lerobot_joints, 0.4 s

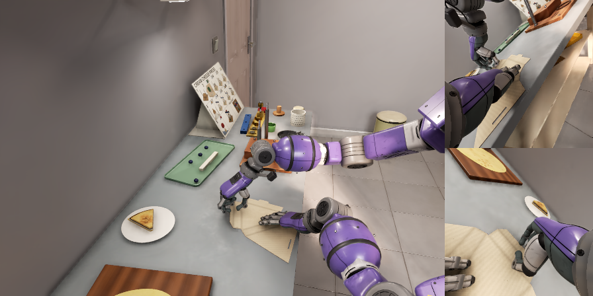R joints 57 39 -29 74 54 -60 -12, 597 -293 12, -1 -1 -100, 93 36 -2, 7, tips 18 33 106, 17 65 109, 6 44 74, -10 40 66. L joints 67 0 -85 86 15 -62 51, 415 -210 -22, 7 -6 -100, -76 64 -9, 29, tips 56 -104 74, 27 -142 98, 5 -154 101, -17 -145 98. Torso joints 476. Base. Camera 526 537 703, 11 -87 -48, -99 -10 -3
{"right_j1.pos": 57.1, "right_j2.pos": 38.6, "right_j3.pos": -28.6, "right_j4.pos": 73.8, "right_j5.pos": 53.6, "right_j6.pos": -60.5, "right_j7.pos": -12.0, "right_grip.pos": 7, "right_thumb_x.pos": 17.5, "right_thumb_y.pos": 32.6, "right_thumb_z.pos": 106.2, "right_index_x.pos": 17.2, "right_index_y.pos": 64.8, "right_index_z.pos": 109.4, "right_middle_x.pos": 6.2, "right_middle_y.pos": 43.7, "right_middle_z.pos": 74.5, "right_ring_x.pos": -9.8, "right_ring_y.pos": 40.3, "right_ring_z.pos": 66.4, "left_j1.pos": 67.4, "left_j2.pos": 0.1, "left_j3.pos": -84.8, "left_j4.pos": 86.4, "left_j5.pos": 15.0, "left_j6.pos": -61.9, "left_j7.pos": 51.4, "left_grip.pos": 30, "left_thumb_x.pos": 55.7, "left_thumb_y.pos": -103.9, "left_thumb_z.pos": 74.3, "left_index_x.pos": 27.0, "left_index_y.pos": -141.8, "left_index_z.pos": 97.8, "left_middle_x.pos": 4.6, "left_middle_y.pos": -154.0, "left_middle_z.pos": 101.0, "left_ring_x.pos": -16.9, "left_ring_y.pos": -144.7, "left_ring_z.pos": 97.9, "t1.pos": 476.5, "forward.pos": 0.0, "left.pos": 0.0, "turn_left.pos": 0.0}

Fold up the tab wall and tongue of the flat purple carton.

{"right_j1.pos": 56.0, "right_j2.pos": 39.7, "right_j3.pos": -28.5, "right_j4.pos": 75.9, "right_j5.pos": 54.0, "right_j6.pos": -61.8, "right_j7.pos": -11.2, "right_grip.pos": 2, "right_thumb_x.pos": 17.5, "right_thumb_y.pos": 32.7, "right_thumb_z.pos": 106.2, "right_index_x.pos": 19.2, "right_index_y.pos": 54.5, "right_index_z.pos": 104.9, "right_middle_x.pos": 6.9, "right_middle_y.pos": 43.7, "right_middle_z.pos": 74.2, "right_ring_x.pos": -9.8, "right_ring_y.pos": 39.5, "right_ring_z.pos": 65.9, "left_j1.pos": 68.0, "left_j2.pos": -1.0, "left_j3.pos": -84.9, "left_j4.pos": 83.6, "left_j5.pos": 19.4, "left_j6.pos": -63.3, "left_j7.pos": 49.4, "left_grip.pos": 15, "left_thumb_x.pos": 55.8, "left_thumb_y.pos": -103.5, "left_thumb_z.pos": 74.3, "left_index_x.pos": 26.7, "left_index_y.pos": -143.1, "left_index_z.pos": 97.6, "left_middle_x.pos": 5.5, "left_middle_y.pos": -126.5, "left_middle_z.pos": 123.0, "left_ring_x.pos": -18.0, "left_ring_y.pos": -144.7, "left_ring_z.pos": 96.9, "t1.pos": 475.7, "forward.pos": -0.1, "left.pos": 0.0, "turn_left.pos": 0.0}
